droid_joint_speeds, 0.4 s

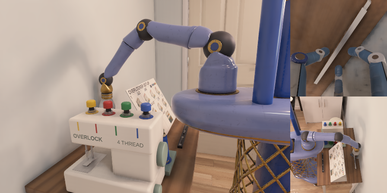R joints 18 68 16 77 -25 37 11, 611 -73 46, 4 -1 -100, 100 -3 4, 46, tips 0 -31 147, 27 16 147, -27 15 146. Torso joints 594. Base. Camera 95 744 414, 33 -92 -23, -94 -33 -4

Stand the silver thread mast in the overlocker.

[-0.01, 0.02, 0.00, -0.02, 0.00, 0.01, 0.00, 0.69, 0.000, 0.007, -0.001, -0.005, -0.004, 0.000, 0.005, -0.003, 0.000, 0.000, 0.000, 0.000, 0.000]
